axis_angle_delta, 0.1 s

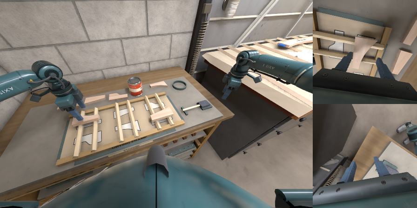R 575 -399 86, 1 0 -100, -90 45 -1, 53. L 429 358 100, 0 -1 -100, 95 31 0, 70. Base. Head 0 46. Camera 110 0 483, 69 0 -72, 0 -100 0

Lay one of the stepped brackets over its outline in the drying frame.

right position: 0.0 0.0 0.0
left position: 3.0 5.0 0.7; rotation: 0.00 0.00 -1.00 1.0; gripper: 7.6
base: 0.0 0.0 0.0
head: 0.1 -0.1
